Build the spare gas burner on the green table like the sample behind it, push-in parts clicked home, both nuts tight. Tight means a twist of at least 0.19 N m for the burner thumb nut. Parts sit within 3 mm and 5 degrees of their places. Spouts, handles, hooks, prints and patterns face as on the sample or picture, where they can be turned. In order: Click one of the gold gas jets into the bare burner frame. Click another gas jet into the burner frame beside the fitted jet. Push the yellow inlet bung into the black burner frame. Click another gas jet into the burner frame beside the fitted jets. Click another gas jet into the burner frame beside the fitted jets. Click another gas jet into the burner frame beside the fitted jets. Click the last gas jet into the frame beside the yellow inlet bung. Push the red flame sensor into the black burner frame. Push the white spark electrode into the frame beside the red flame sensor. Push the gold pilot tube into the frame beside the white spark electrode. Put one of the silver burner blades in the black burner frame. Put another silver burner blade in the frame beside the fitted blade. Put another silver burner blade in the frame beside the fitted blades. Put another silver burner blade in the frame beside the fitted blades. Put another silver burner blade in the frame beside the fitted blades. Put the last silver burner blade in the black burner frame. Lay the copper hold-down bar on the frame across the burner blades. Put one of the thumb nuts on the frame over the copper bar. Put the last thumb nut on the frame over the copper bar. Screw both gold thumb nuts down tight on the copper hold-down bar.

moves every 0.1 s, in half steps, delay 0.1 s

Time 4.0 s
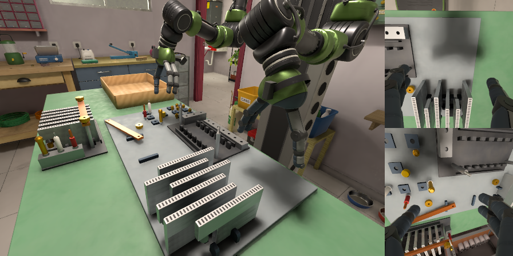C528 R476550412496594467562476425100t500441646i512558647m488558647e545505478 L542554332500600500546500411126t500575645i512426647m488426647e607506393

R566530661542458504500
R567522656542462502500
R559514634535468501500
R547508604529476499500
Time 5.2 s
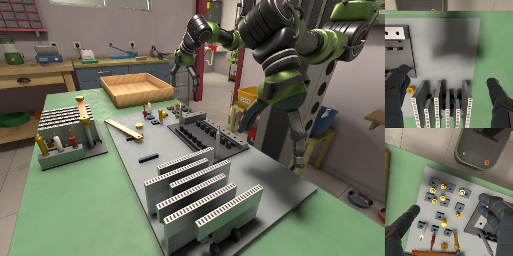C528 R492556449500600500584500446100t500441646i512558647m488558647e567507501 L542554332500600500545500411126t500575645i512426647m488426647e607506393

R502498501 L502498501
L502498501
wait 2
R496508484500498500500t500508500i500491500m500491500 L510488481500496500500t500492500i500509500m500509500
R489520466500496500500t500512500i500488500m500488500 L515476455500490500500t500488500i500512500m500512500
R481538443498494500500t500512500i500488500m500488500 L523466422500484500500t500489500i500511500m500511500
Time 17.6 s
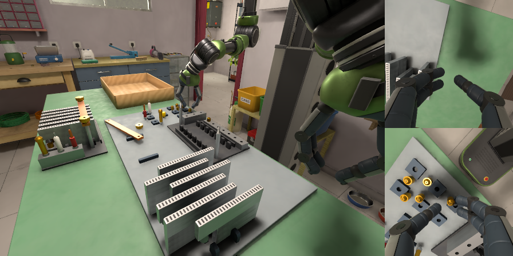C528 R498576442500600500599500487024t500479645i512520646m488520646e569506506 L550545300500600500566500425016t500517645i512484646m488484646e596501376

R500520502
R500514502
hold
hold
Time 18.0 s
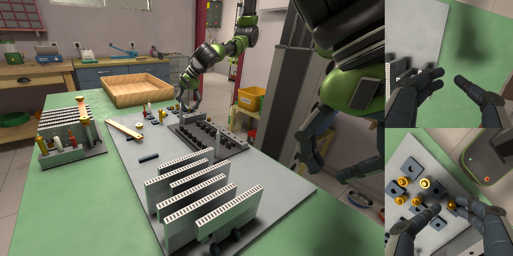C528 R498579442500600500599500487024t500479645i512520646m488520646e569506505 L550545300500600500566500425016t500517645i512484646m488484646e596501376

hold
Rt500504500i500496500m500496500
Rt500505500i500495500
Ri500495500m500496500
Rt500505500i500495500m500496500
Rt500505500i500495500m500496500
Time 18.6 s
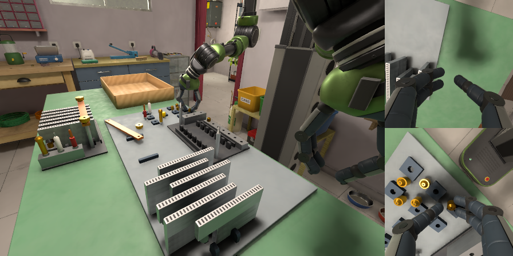C528 R498579442500600500599500487017t500483645i512516647m488517646e569506505 L550545300500600500566500425016t500517645i512484646m488484646e596501376

Rt500505500i500495500m500496500
Rt500505500i500495500m500496500
Rt500505500i500495500m500495500
Rt500501500i500499500m500499500
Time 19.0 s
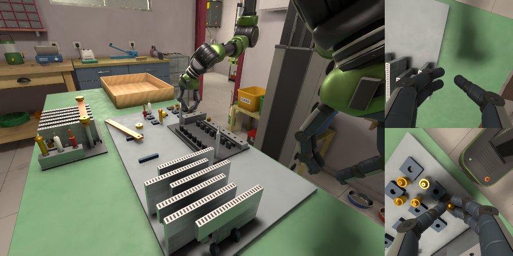C528 R498579442500600500599500487007t500488646i512511647m488513647e569506505 L550545300500600500566500425016t500517645i512484646m488484646e596501376

Rt500504498i500497499m500497499
Rt500507496i500495497m500495497
Rt500509496i500493497m500494497
R502496500i500494497m500494497
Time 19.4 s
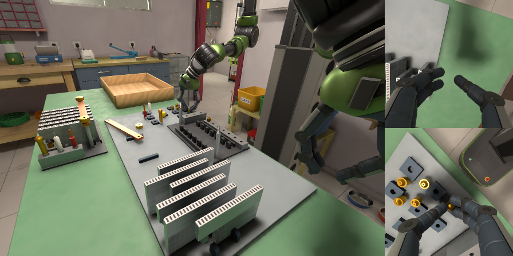C528 R498579442500600500599500487004t500489645i512510647m488512646e569506505 L550545300500600500566500425016t500517645i512484646m488484646e596501376

R503474497i500493497m500493498
R508450490
R522432465498496500500
R538430439500494498500
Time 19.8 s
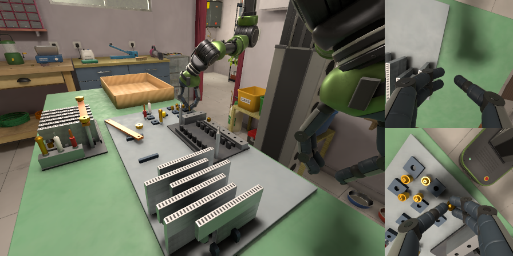C528 R498575441500600500599500486004t500490645i512510646m488511646e569506506 L550545300500600500566500425016t500517645i512484646m488484646e596501376

R552444414500490498500
R561460400500488498500
R565478392500484498500
R567488390499484496500
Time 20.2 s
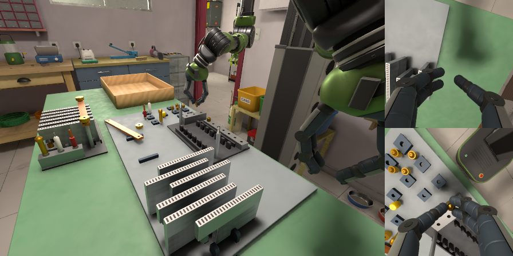C528 R506566427500600500600500492004t500490645i512510646m488511646e565507503 L550545300500600500566500425016t500517645i512484646m488484646e596501376

R565498392499484496500
R564506397499486496500
R553524416500490498500
R538536441500494498500
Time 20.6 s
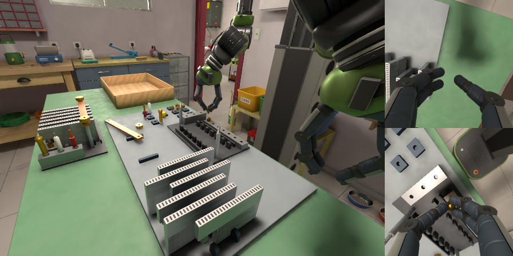C528 R517566408502600500600498501004t500490645i512510646m488511646e559507493 L550545300500600500566500425016t500517645i512484646m488484646e596501376

R521532468500496498500
hold
hold
hold
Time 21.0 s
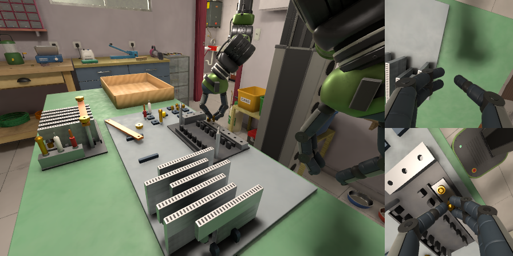C528 R520571402503600500600497504004t500490645i512510646m488511646e558507486 L550545300500600500566500425016t500517645i512484646m488484646e596501377

hold
hold
R500504502497500505500
R501510504496500509500
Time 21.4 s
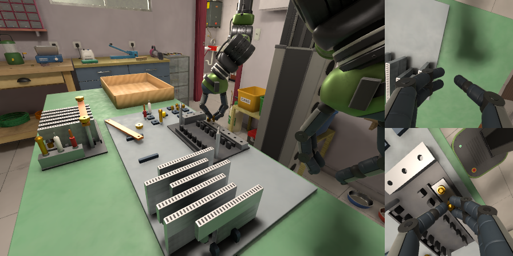C528 R520570402503600500600497504004t500490645i512510646m488511646e558507486 L550545300500600500566500425016t500517645i512484646m488484646e596501377

R501514504
R501512504500500506500
R501512504
R502510501
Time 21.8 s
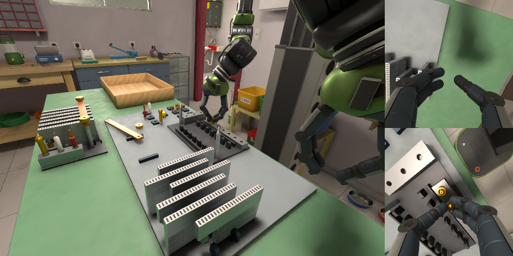C528 R520573402498600499600502504004t500490645i512510646m488511646e558507487 L550545300500600500566500425016t500517645i512484646m488484646e596501377

hold
R500502502
hold
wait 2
R500502502t500505498i500495498m500495498
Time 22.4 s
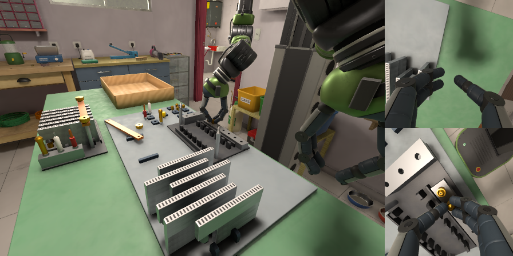C528 R520574402498600499600502504004t500490645i512510646m488511646e558507487 L550545300500600500566500425016t500517645i512484646m488484646e596501376

R500504502t500502499i500498499m500498499
R500504502t500499500i500501500m500501500
Rt500498500i500502500m500502500
R505494503t500497500i500503500m500503500
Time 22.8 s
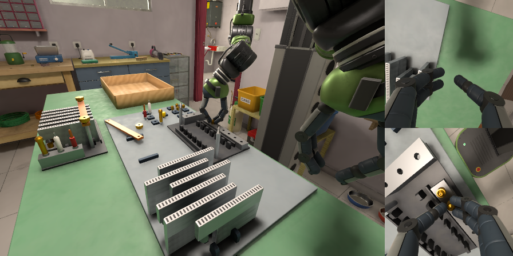C528 R520575402498600499600502504006t500488645i512511647m488512647e558507487 L550545300500600500566500425016t500517645i512484646m488484646e596501376

R509486504t500496500i500504500m500504500
R517480504500500498500t500492500i500510500m500509500
R523478502i500508500m500506500
R530482503501500498500i500505500
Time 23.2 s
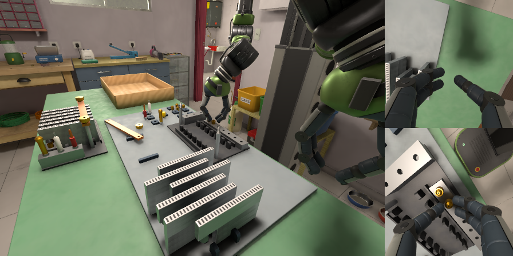C528 R522573402498600499600502504018t500482645i512517646m488518647e558507488 L550545300500600500566500425016t500517645i512484646m488484646e596501376

R530488503501500498500
R523496502501500498500t500499500
R513504503
R507512504
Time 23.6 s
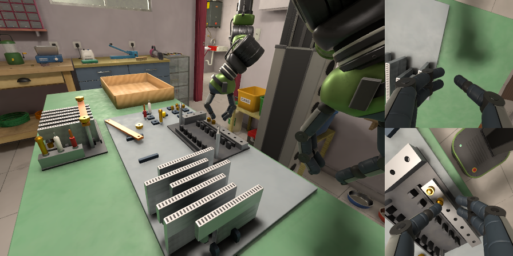C528 R526571402499600500600501504024t500479645i512520646m488520647e559507488 L550545300500600500566500425016t500517645i512484646m488484646e596501376

R502520508 L500498502
R501524510
R503528514
R503530514
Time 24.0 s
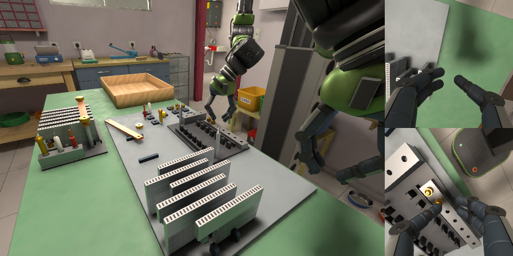C528 R526572403498600499600502504023t500480644i512520646m488520647e559507488 L550545300500600500566500425016t500517645i512484646m488484646e596501376

R505526513t500498502
R504514509t500498503
R503502505
R503502503t500498503
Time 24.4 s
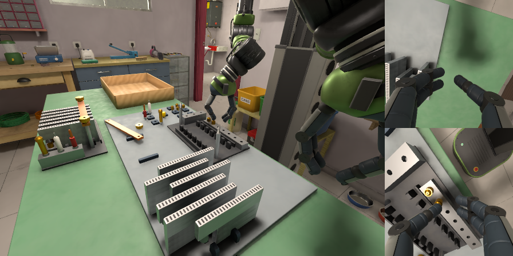C528 R526572403497600499600503504023t500479644i512520646m488520647e559507489 L550545300500600500566500425016t500517645i512484646m488484646e596501376

Rt500498503
R501504504
hold
hold
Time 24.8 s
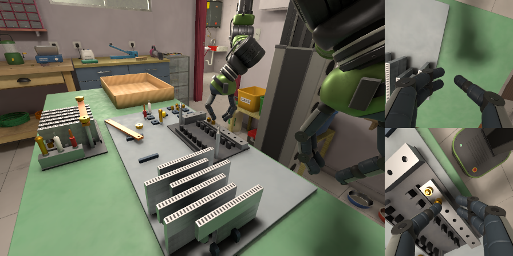C528 R527571403499600499600501504024t500479646i512520646m488520647e559507488 L550545300500600500566500425016t500517645i512484646m488484646e596501376

Rt500498501
R501504504t500495500i500502500m500502500
R500498502
R489494507t500494500i500502500
R469486514
R443486527t500500499
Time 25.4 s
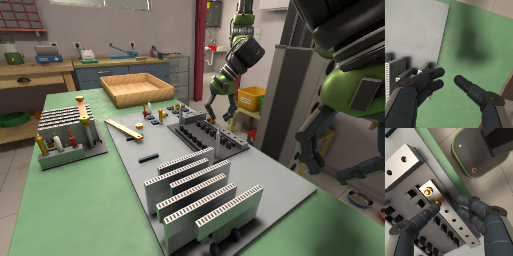C528 R526571403499600500600501504030t500474646i512522647m488522647e559507489 L550545300500600500566500425016t500517645i512484646m488484646e596501376

R417490540t500502499
R398496547t500503499
R389500551
R387502552
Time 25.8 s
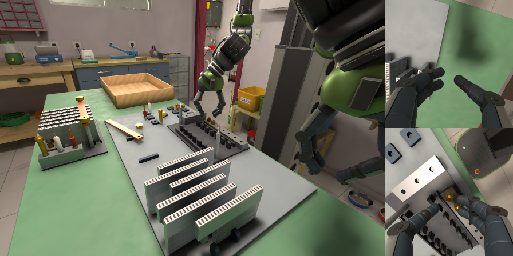C528 R514570408500600500600500504029t500475646i512522647m488522647e559507491 L550545300500600500566500425016t500517645i512484646m488484646e596501376

R387504552
R389504551
R389504551
R389504551
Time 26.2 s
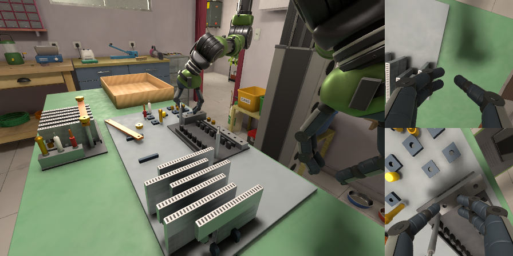C528 R493570417501600500600499504029t500476645i512522647m488522647e557507490 L550545300500600500566500425016t500517645i512484646m488484646e596501376

R389506551
R398510545
R413516541
R439514528
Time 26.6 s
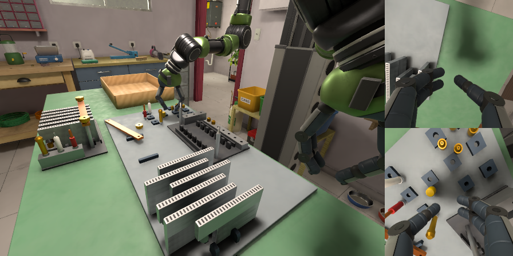C528 R477572425501600500600499504029t500476645i512522647m488522647e554507488 L550545300500600500566500425016t500517645i512484646m488484646e596501376

R467508517
hold
hold
hold
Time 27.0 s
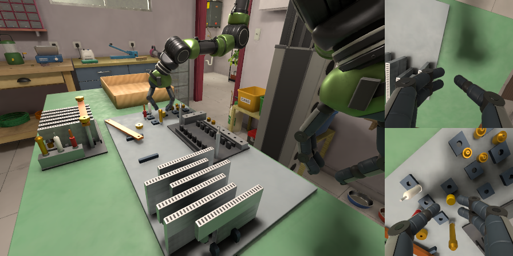C528 R469573428500600500600500504029t500476645i512522647m488522647e551506486 L550545300500600500566500425016t500517645i512484646m488484646e596501376

hold
R502510501
R502520501
R502526501
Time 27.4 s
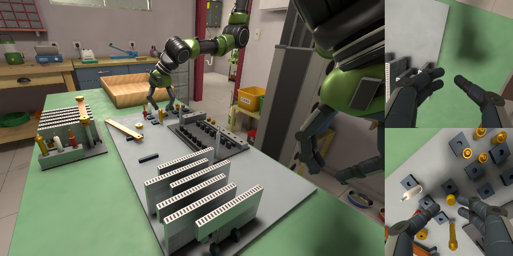C528 R469574428500600500600500504029t500476645i512522647m488522647e551506486 L550545300500600500566500425016t500517645i512484646m488484646e596501376

R502524501
R502520501
R502514501
R500508502
